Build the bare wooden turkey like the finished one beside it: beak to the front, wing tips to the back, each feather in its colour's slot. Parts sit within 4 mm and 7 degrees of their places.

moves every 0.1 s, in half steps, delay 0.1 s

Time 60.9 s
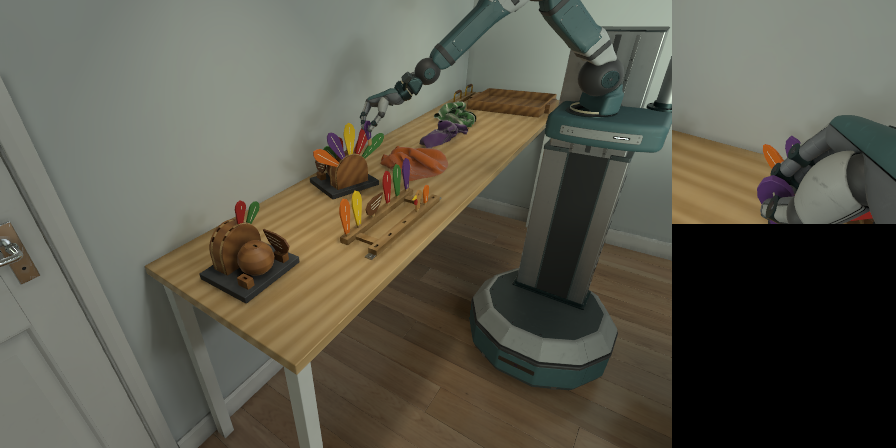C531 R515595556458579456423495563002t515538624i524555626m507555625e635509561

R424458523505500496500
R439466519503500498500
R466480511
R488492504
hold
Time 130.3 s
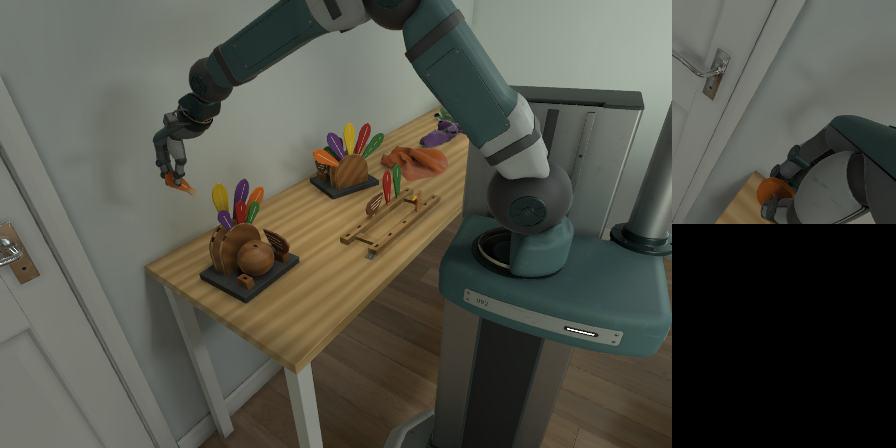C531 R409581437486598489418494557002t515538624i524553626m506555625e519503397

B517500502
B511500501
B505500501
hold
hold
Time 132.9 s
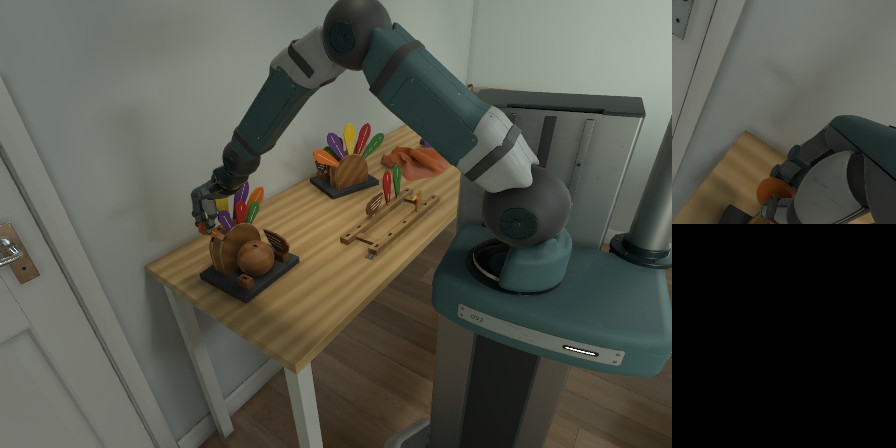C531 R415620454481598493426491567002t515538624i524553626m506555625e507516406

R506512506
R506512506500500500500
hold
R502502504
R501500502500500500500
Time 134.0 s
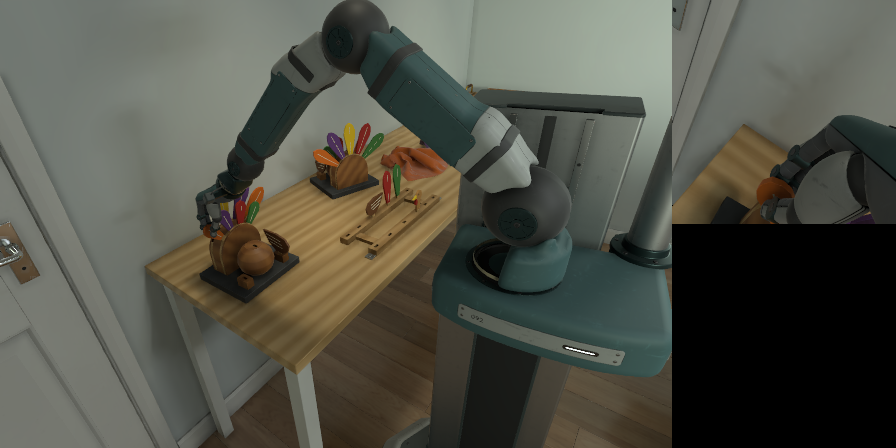C531 R417624456482598494427490567002t515538624i524553626m506555625e506518408

R505508504500500500500
R501502502
R501502502500500500500
hold
Rt501507498i499496498m500498499
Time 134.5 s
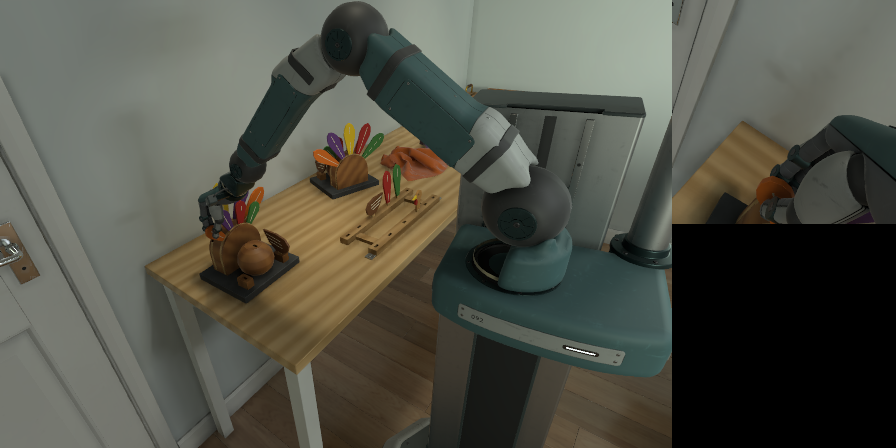C531 R417625457482598495427490568002t516538624i524554626m506555625e506518408

Rt500502500i500498500m500499500
Rt500499500i500501500m500501500
Rt500497500i500503500m500503500
Rt500495500i500506500m500505500
Rt500494499i500509499m500507500
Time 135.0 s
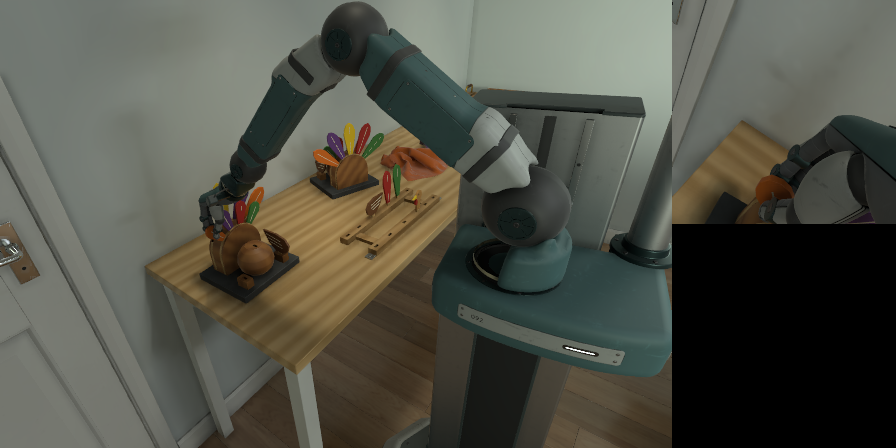C531 R417625457482598495427490568006t516535624i524556626m506557625e506518408

Rt500496500i500506500m500504501
Rt500499500m500502500
hold
hold
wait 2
R490476485498498501500t500498500i500501499m500502500
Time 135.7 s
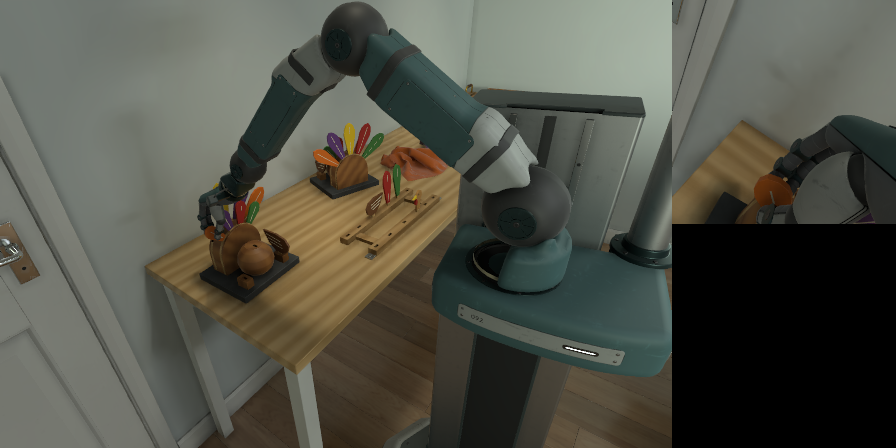C531 R417625457482598494427490568016t516531624i524563626m506562625e506518408

R483452473500496500500
R503434476511486499500
R536430490524478494500i500501500
R572440507537470489500
R596456519547466486500
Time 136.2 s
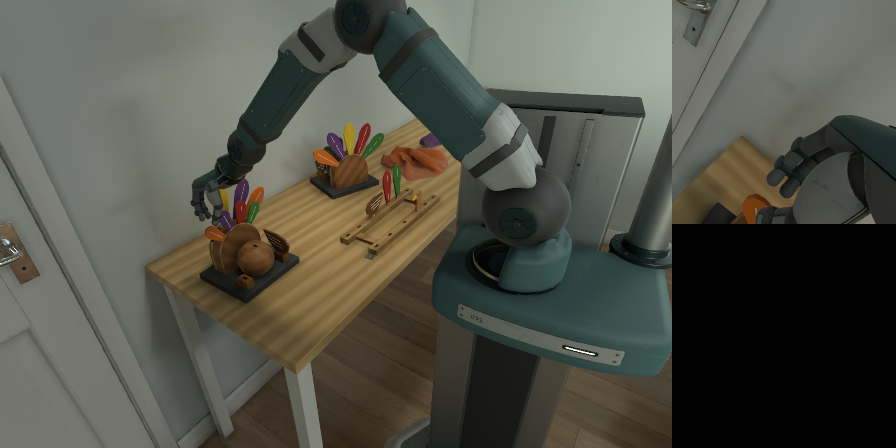C531 R424610454485599508417484553019t516530624i524564625m506564625e515507402

R606476525552464483500
R608496524553466481500
R607526522554468478500
R606552520553470476500
R595572517549474476500
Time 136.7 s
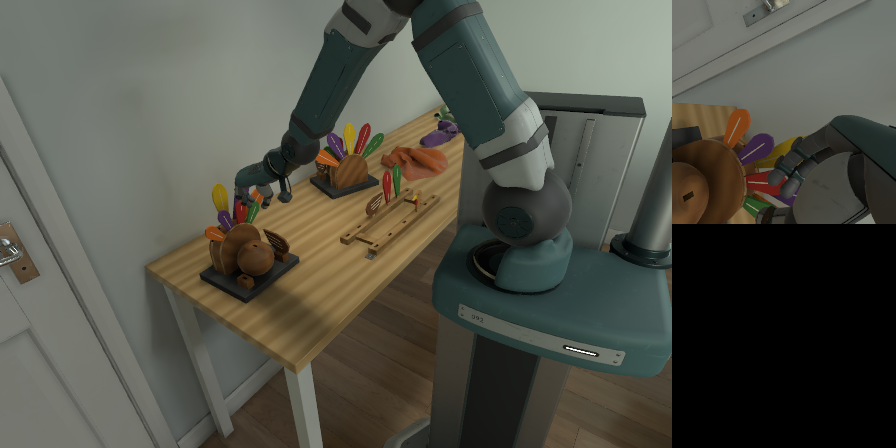C531 R452612461493586551403483515019t516530624i524564625m506564625e527499401

R584580512543478479500
R568578509537482480500
R553564506528486485500
R531538504516494492500
hold
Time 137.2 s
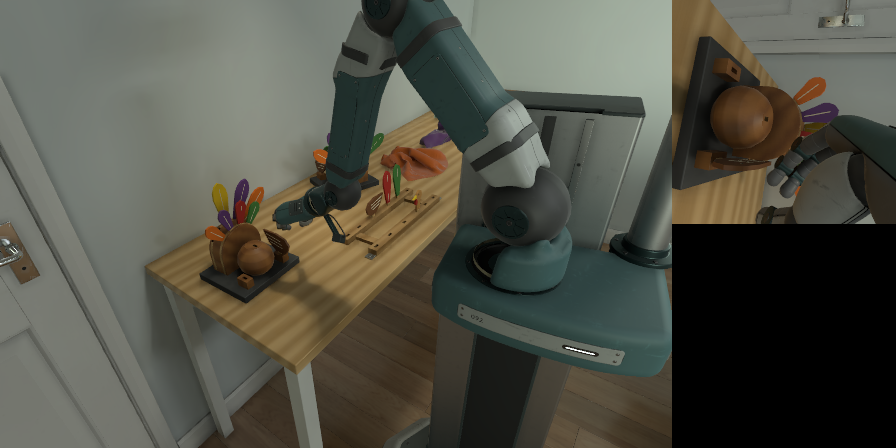C531 R468628464495568573400495497019t516530624i524564625m506564625e521507410

hold
hold
hold
B498500494
B496500482
B493500468
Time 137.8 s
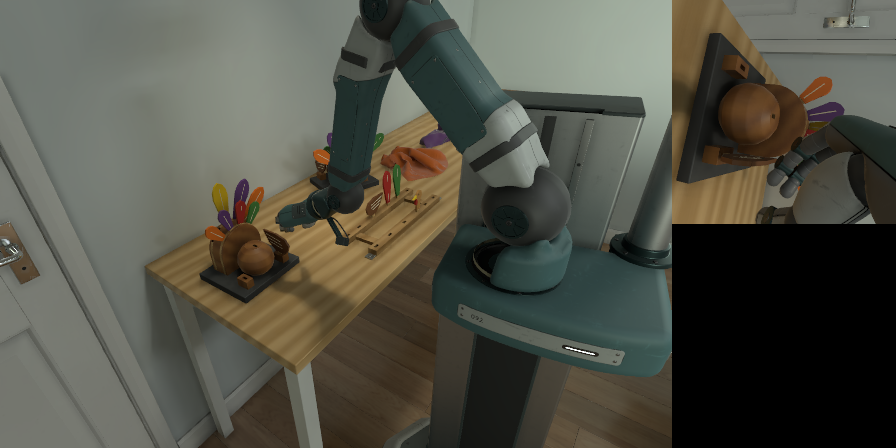C531 R469628465496568573400496498019t516530624i524564625m506564625e522507412

R501500502 B490500456
R501500502 B487501446
B485501437
R501500502 B484501431
B483501427
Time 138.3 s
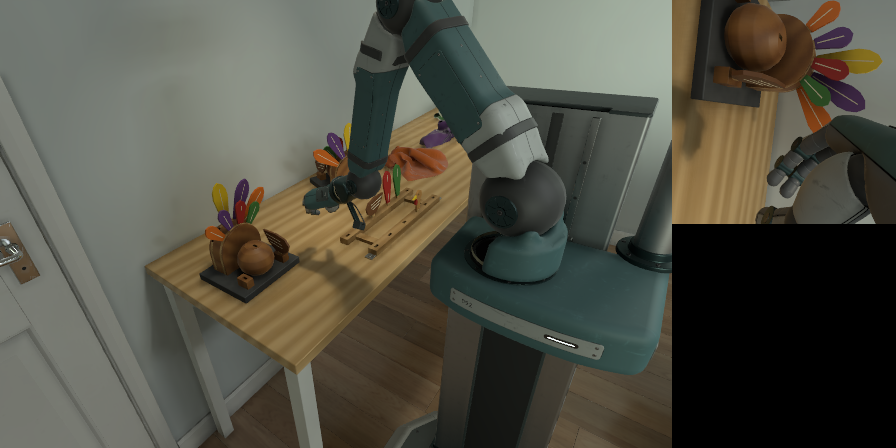C531 R490628489510568573402496518019t516530624i524564625m506564625e532507427

B482501424
B482501423
B483501424
B484501428
B485501436
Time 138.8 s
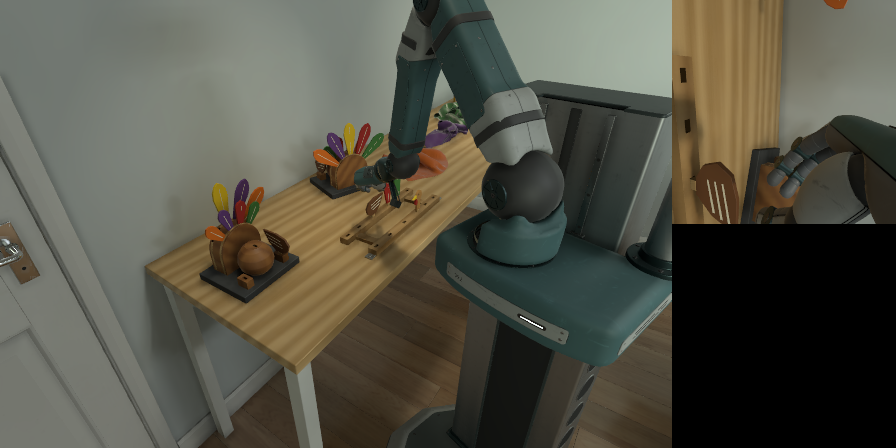C531 R528628514530568567411496545019t516530624i524564625m506564625e551507444

B486501444
B489501454
B492501465
B495500478
R498500499 B497500490
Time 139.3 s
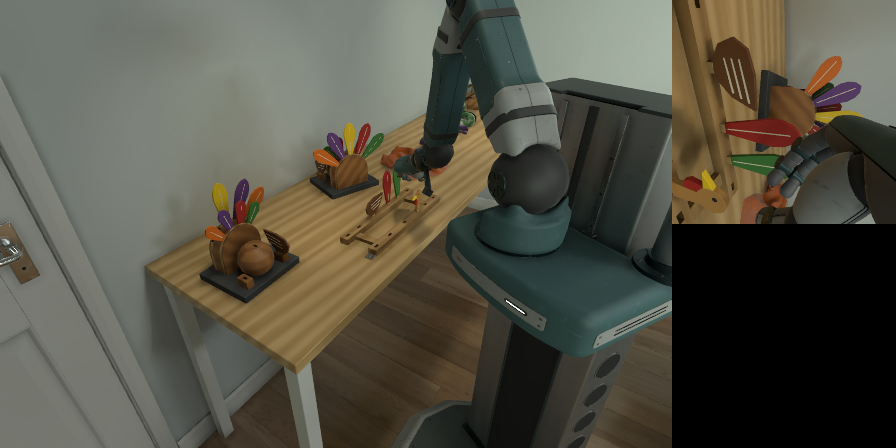C531 R556628525542568560420496560019t516530624i524564625m506564625e563507450

R498500499
hold
hold
hold
hold
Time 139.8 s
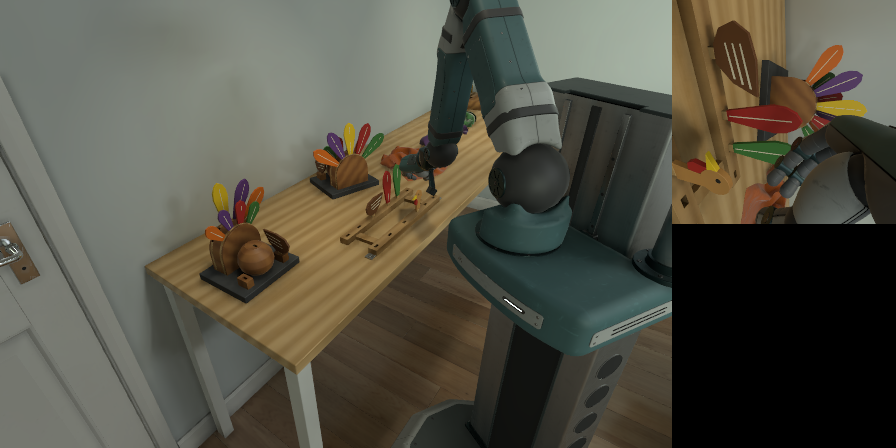C531 R556628525542568560420496560019t516530624i524564625m506564625e563507450

R498522499
R494544498501498498500
R496556500
R497556501
R498550499
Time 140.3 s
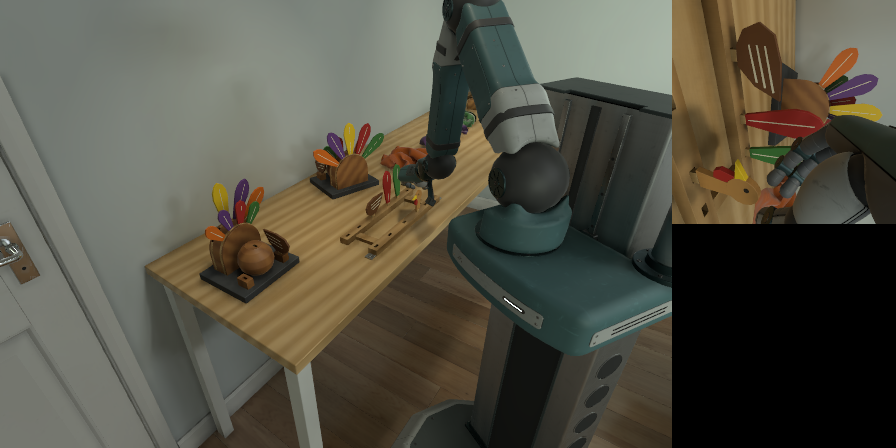C531 R555639525542567561420496560019t516530624i524564625m506564625e562516459

R499540497
R499522497
hold
hold
Rt500505500i500496500m500496500
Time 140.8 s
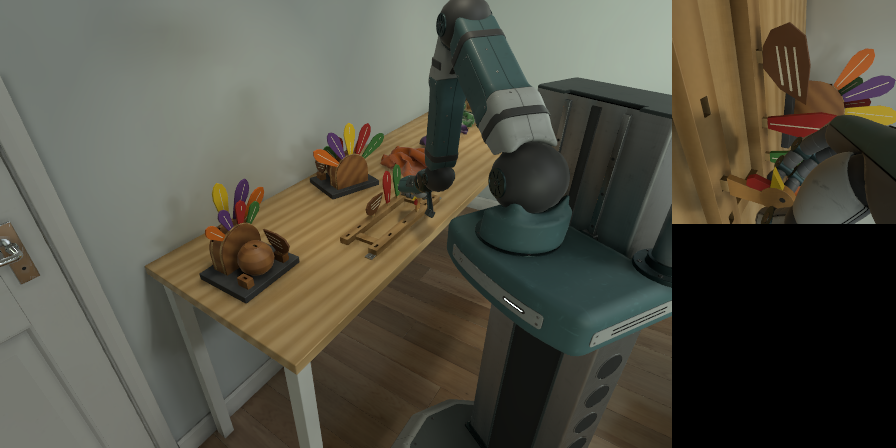C531 R555644525542567561420496559019t516530624i524564625m506564625e561520462

hold
Rt500505500m500496500
R500500500t499505500i500496500m500496500
Rt499504500i500496500m500496500
Rt500504500i500496500m500496500
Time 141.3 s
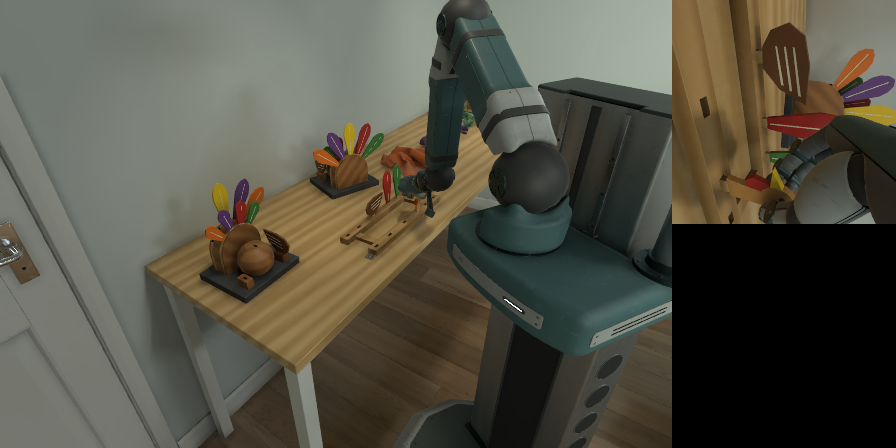C531 R555644525542567561420496559006t515537624i524558625m506558625e561520462

Rt500505500i500496500m500495500
Rt500500499i500496500m500498500
Rt500504498i499499499m500499499
Rt501508497i499498499m500498498
Rt501511497m500497498
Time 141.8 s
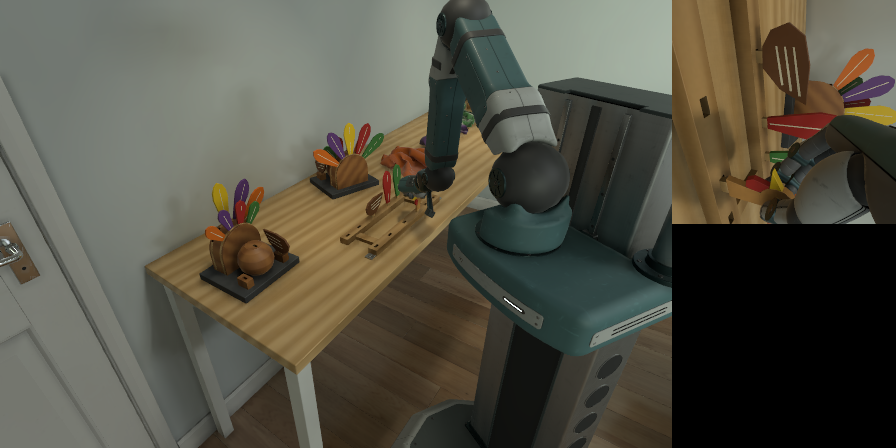C531 R555644525542567561420496560003t515538624i524556625m506556625e561520462

Ri499497499
hold
Ri499496498
Rt501508497
R500496500
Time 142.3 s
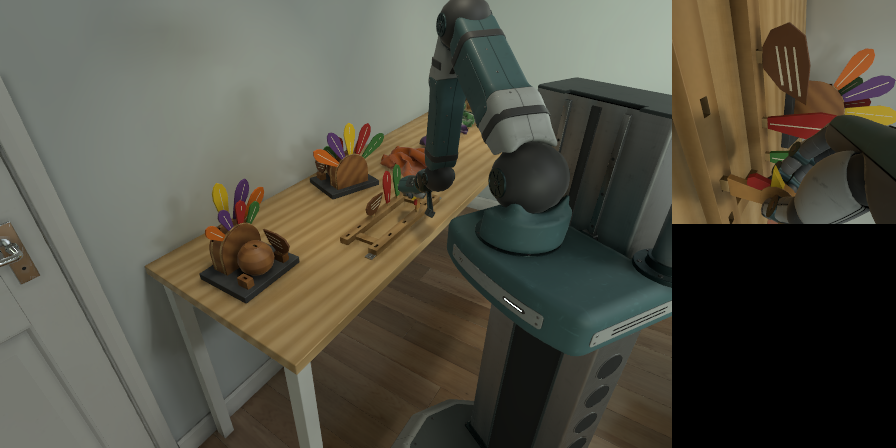C531 R555644525542567561420496559002t515539624i524556625m506556625e561520462

R500476500
R498454499
R494432504500498500500
R485418509
R471406516500494500500
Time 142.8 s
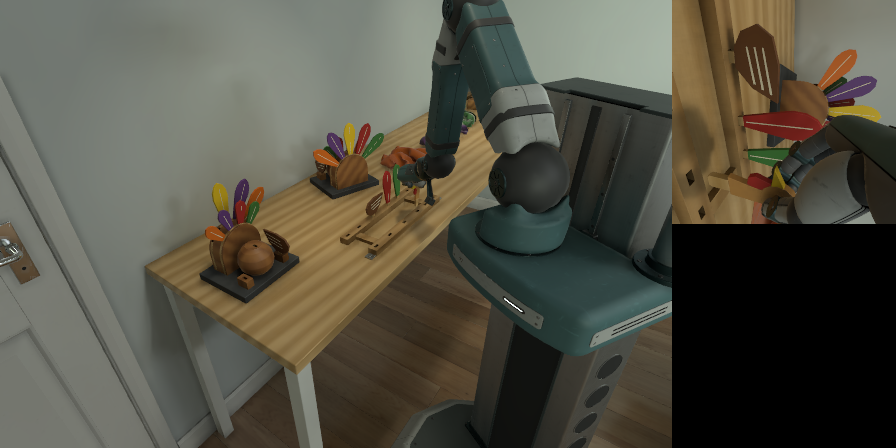C531 R554631526541567561419496559002t515539624i524557625m506556625e562510453

R460398522500492500500
R446396529500490500500
R433400534500488500500
R416416538500486500500
R402434540500484500500
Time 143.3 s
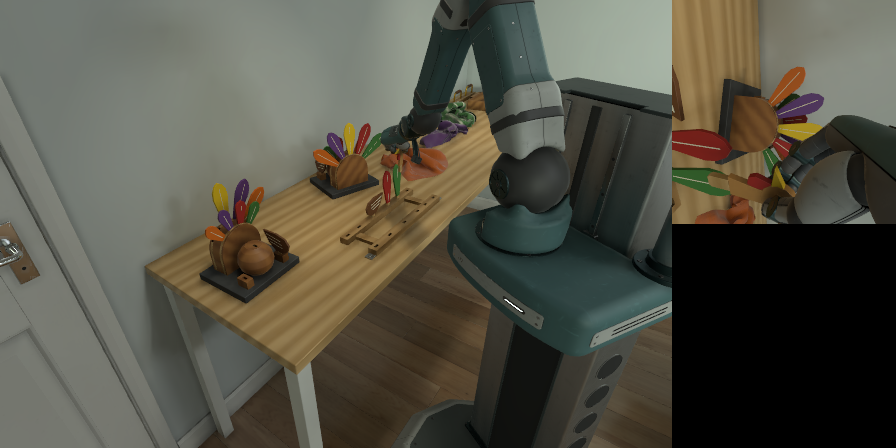C531 R538605534535567565414496550002t515539624i524557625m506556625e561498436

R388462539500482500500
R378490535502482501500
R376516529502482501500
R379534524500482500500
R388544517500484500500
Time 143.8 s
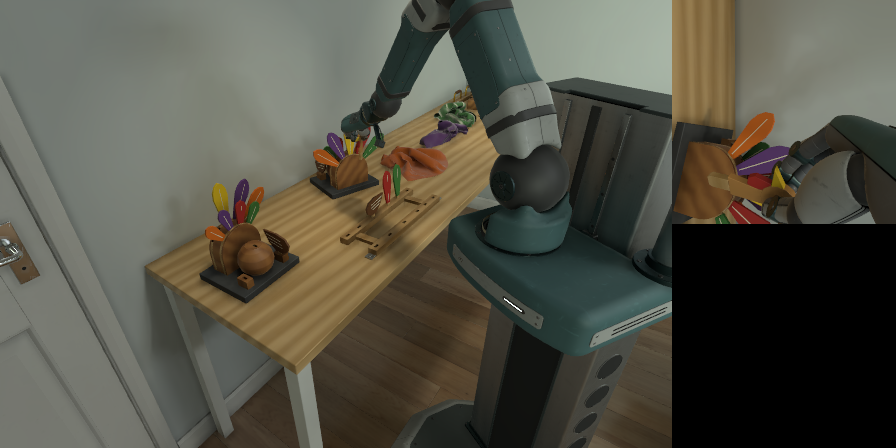C531 R507603544524567570406496535002t515539624i524557625m506556625e550504442

R398546510502486501500
R413544504501488503500
R430538500500490500500
R457524499500494500500
hold
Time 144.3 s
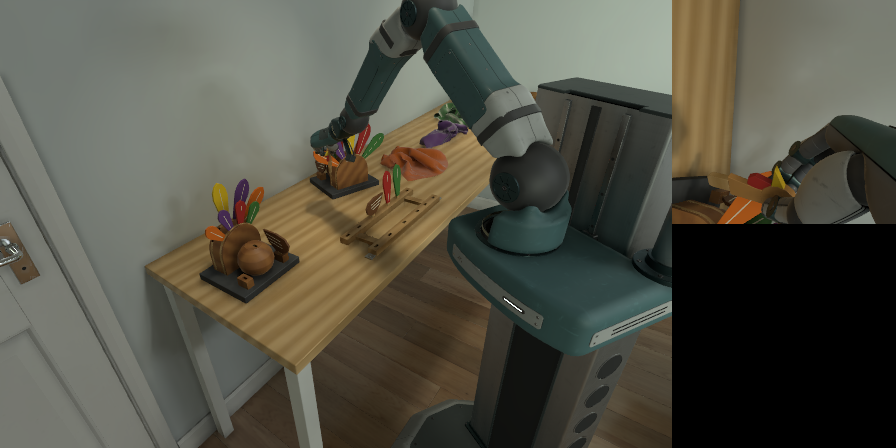C531 R487613546517568572403497526002t515539624i524557625m506556625e540514449

hold
hold
hold
hold
B497500506
Rt500507498i499496499m499495498 B492500516
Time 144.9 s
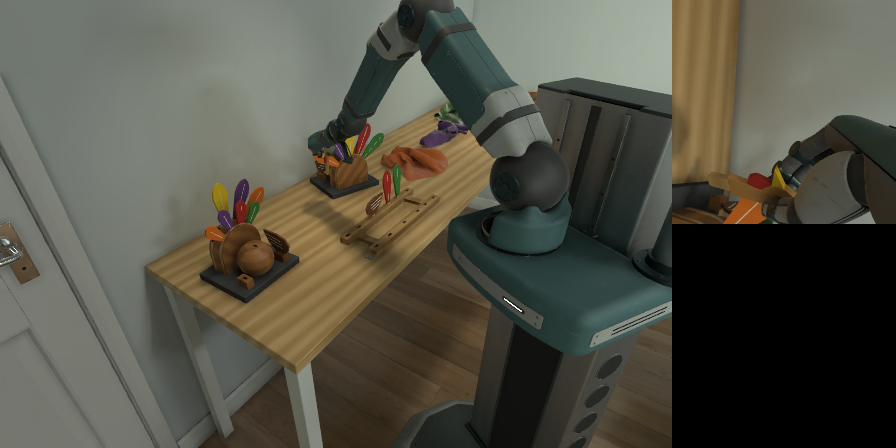C531 R486613545516568572403496526002t515539624i524557625m506556625e540514449

B486500529
R500500500 B481499540
B476499551
B472498559
R501498498 B468498566
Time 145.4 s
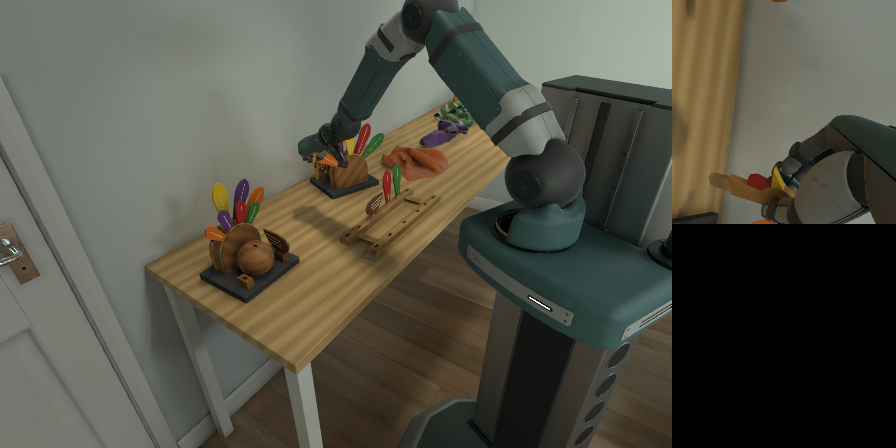C531 R476613534506568573401496512002t515538624i524556625m506556625e542515445

B465498571
R500500500500500500500 B463498575
B462497578
R499500499 B462497579
B463497576
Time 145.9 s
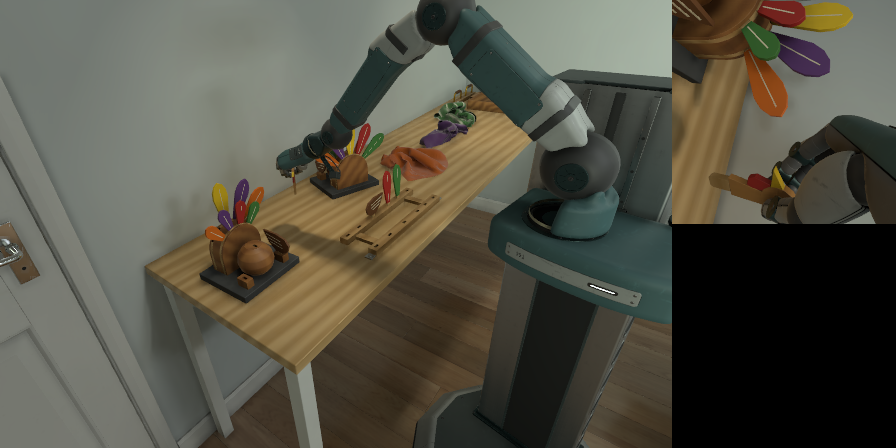C531 R460613507485568572401496484002t515538624i524556625m506556625e549514441

B465497572
B468498567
B471498559
B475498551
R500500500 B480499542
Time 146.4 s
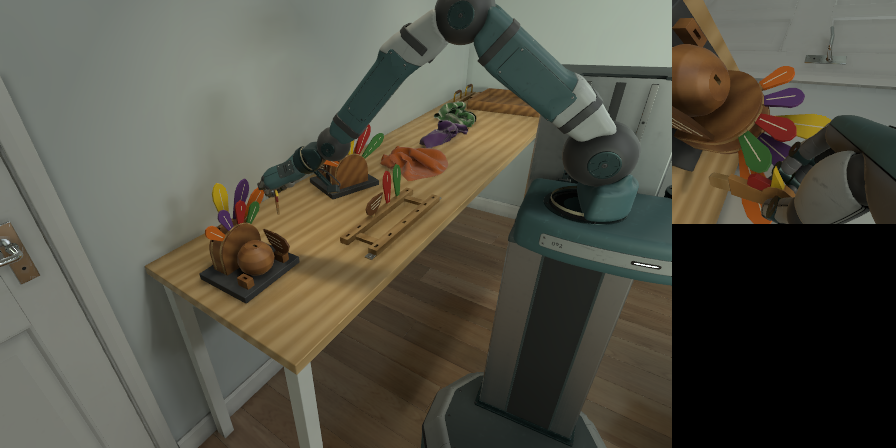C531 R453613480468568566409496459002t515538624i524556625m506556625e555514438

B485499530
R498502501 B490499520
hold
R501500502 B494499502
B485499503
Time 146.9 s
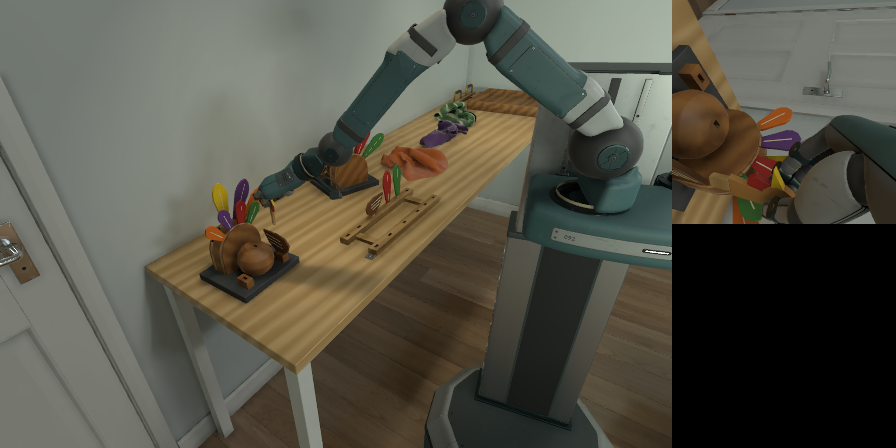C531 R452613472463568564412496453002t515538624i524556625m506556625e557514439

B474499504
R502498506 B463499503
B454500503
B446500504
B440499507
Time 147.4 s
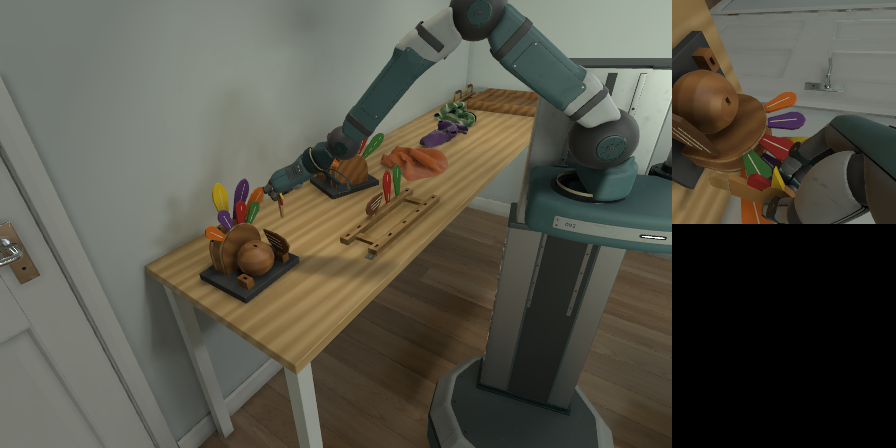C531 R459613485461567563413496451002t515538624i524556625m506556625e566514456

B436499509
B433500507
B433500507
B434500509
B437499509
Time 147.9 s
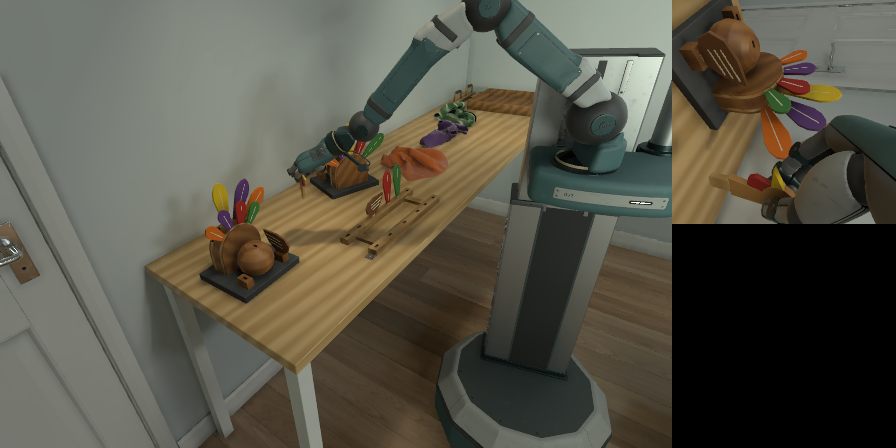C531 R472613511459568561415496448002t515538624i524556625m506556625e580514487

B442500508
B448500507
B456500506
B466500506
B476500503
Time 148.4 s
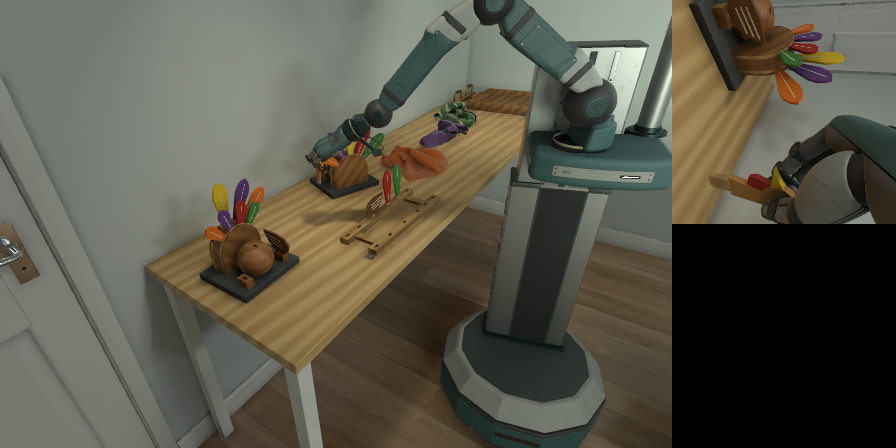C531 R482613533457568560416496445002t515538624i524556625m506556625e589514509

B488500502
hold
hold
hold
Rt499508498m500497499
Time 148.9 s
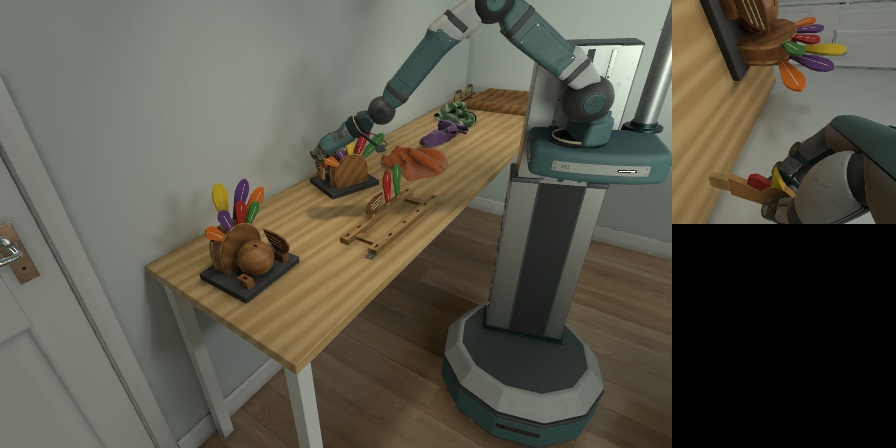C531 R483613536457568560417496445002t515538624i524556625m506556625e590514512

hold
hold
hold
hold
hold
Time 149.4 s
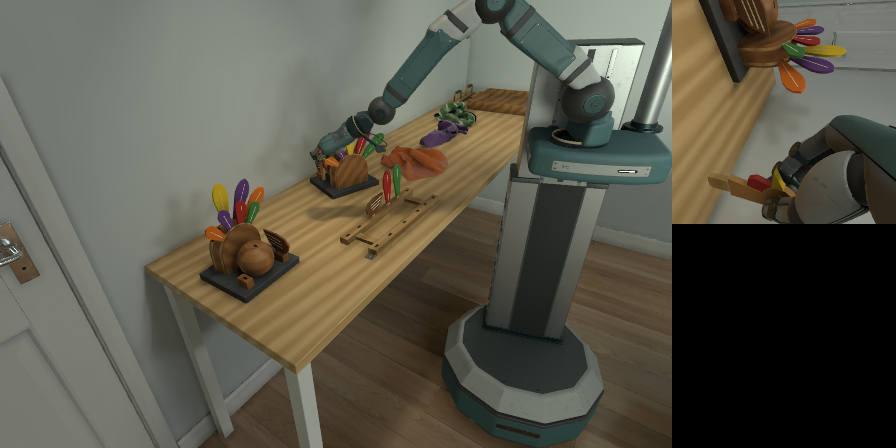C531 R483613536457568560417496445002t514539624i524556625m506556625e590514512

R484500482500496500500
R467498463500494500500
R453498446500490500500
R445498434500488500500
R436496420500486500500
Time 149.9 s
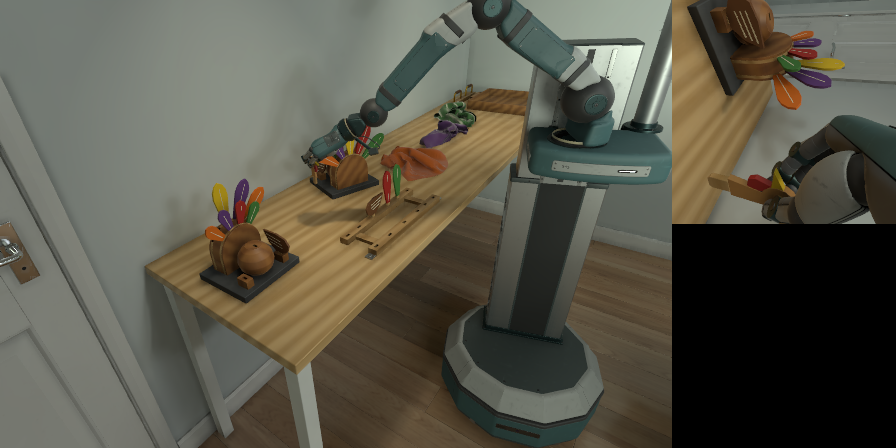C531 R472613523453568556421496438002t514539624i524556625m506556625e586519508

R432498407500486500500
R430498395498484501500
R431496386498484501500
R437496384500484500500
R440498381500484500500
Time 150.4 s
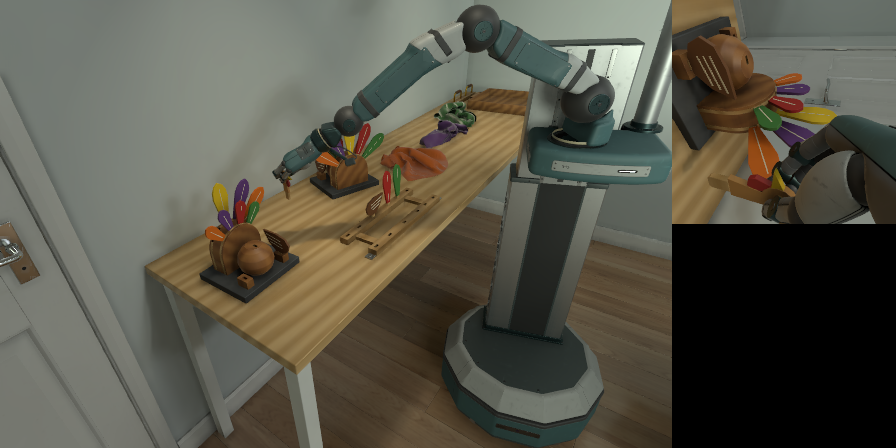C531 R455612498446568549430496429002t514539624i524556625m506556625e578531498

R444498380500484500500
R451498382500484500500
R457498390499486503500
R465500400499488503500t501508497m500496498
R476506420500490500500
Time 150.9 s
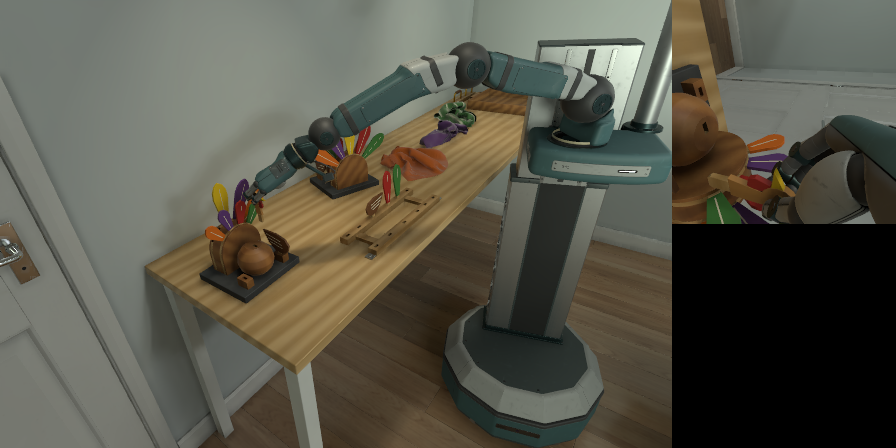C531 R442612469440569542440496420002t514539624i524556625m506556625e572549487

R482510439500492500500
R491506465
hold
hold
hold
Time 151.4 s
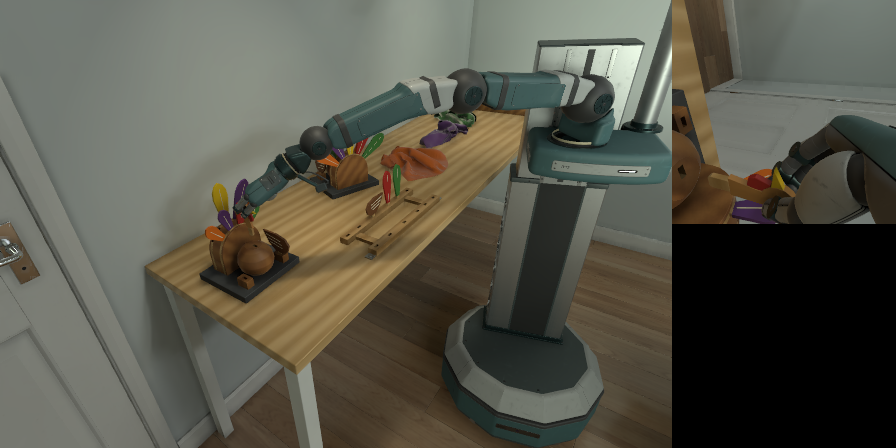C531 R439613461439569539443496418002t514539624i524556625m506556625e570558483

R502516499
R504532501
R504534501
R502528499
R500516500
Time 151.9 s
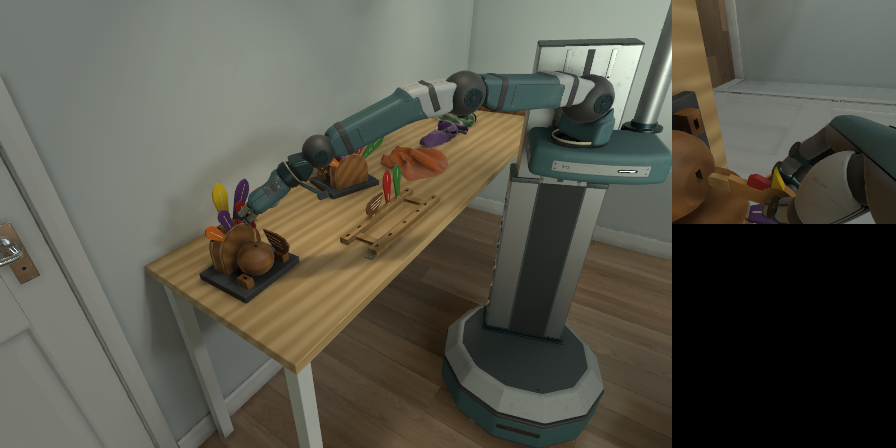C531 R440620461439569539443496418002t514539624i524556625m506556625e570560483

hold
hold
hold
R500506500
R500512500
R500516500
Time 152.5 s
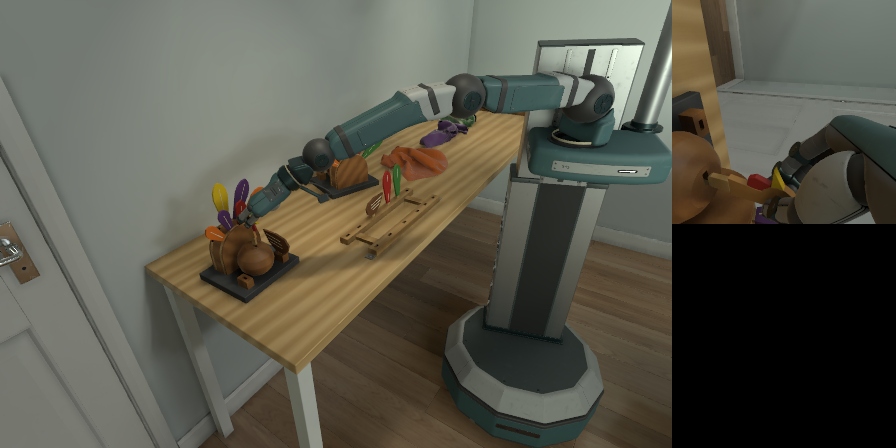C531 R440621461439569539443496418002t514539624i524556625m506556625e570561483

R500516500
hold
hold
hold
hold
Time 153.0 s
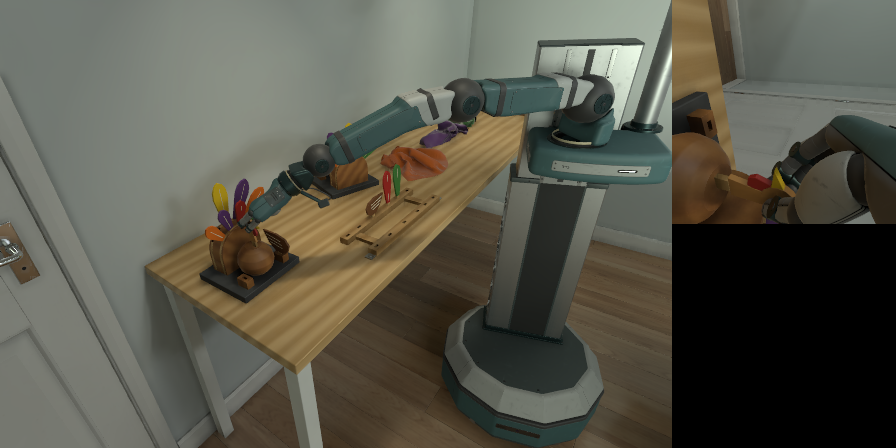C531 R440624461439569539443496418002t514539624i524556625m506556625e570563483

R502508499501500502500
R502516499
R500518500501500502500
R500516500
hold
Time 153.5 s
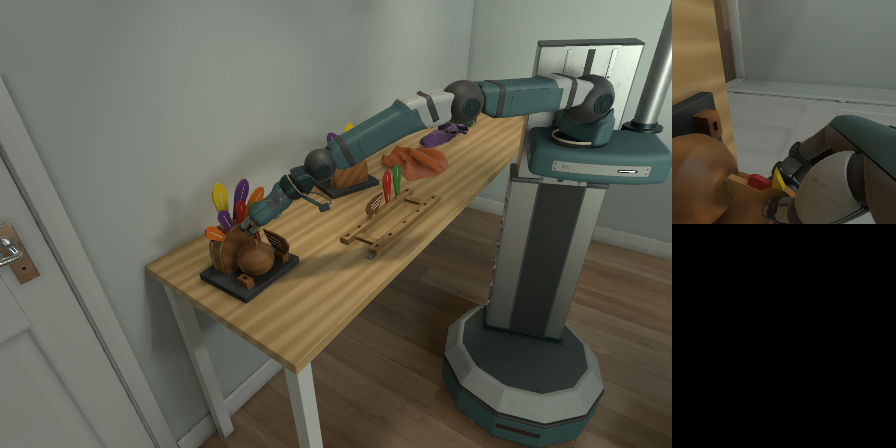C531 R440627461438568539443496418002t514539624i524556625m506556625e569564483

hold
Rt501505498i500498499
Rt500502500i500499500m500499500
Rt500499500i500501500m500501500
Rt500497500i500503500m500504500
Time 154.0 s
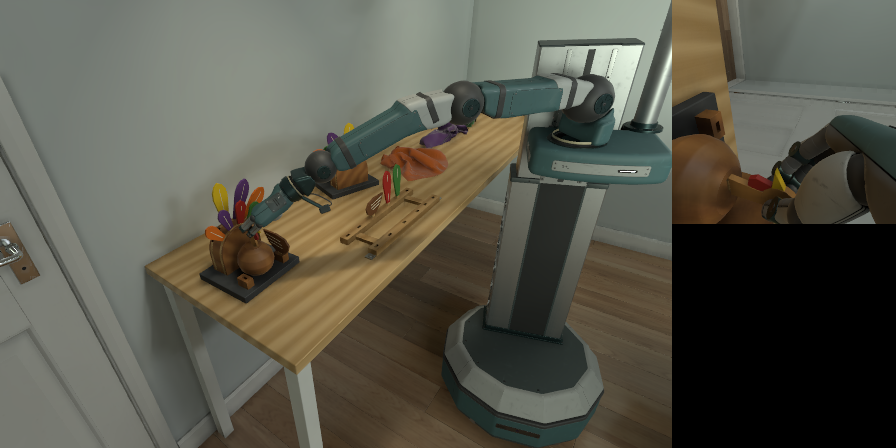C531 R440627461438568539443496418004t514537625i524557625m506556625e569564483

Rt500495500i500505500m500505500
Rt501494500i500506500m500505500
Rt501496500i500503500
hold
hold
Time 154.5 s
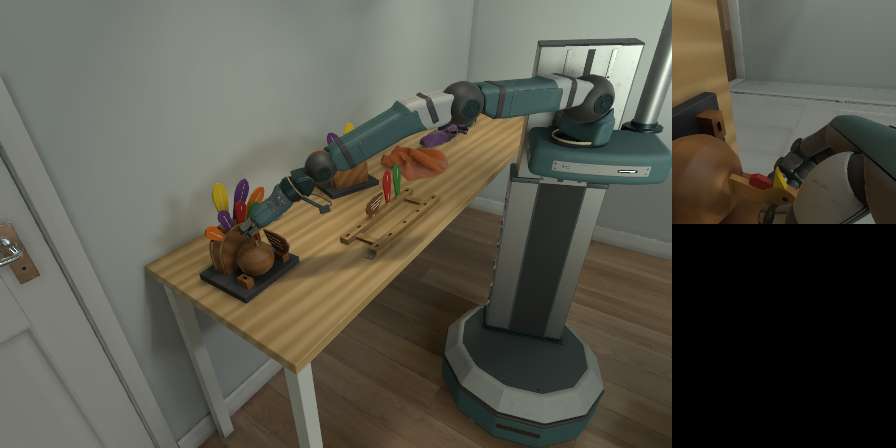C531 R440627461438568539443496418015t515532624i524562625m506562625e569564483

hold
hold
hold
hold
R501470502t500498500i500502500m500502500
